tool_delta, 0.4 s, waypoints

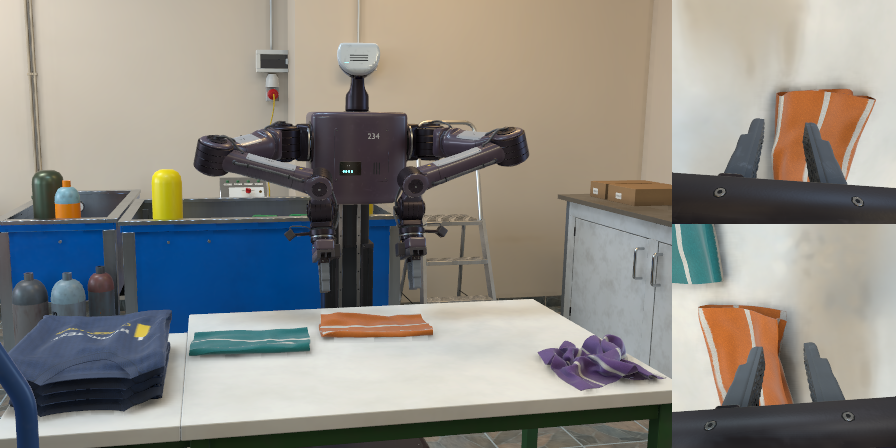R -28 459 1815, 5 94 -32, -14 33 93, 34. L 213 459 1850, 5 95 -32, 14 -32 -94, 34. Base. Camera 1349, 0 16 99, 100 0 0

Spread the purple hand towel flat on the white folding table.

R500497488491501500500 L500502489508500500500 B500500500
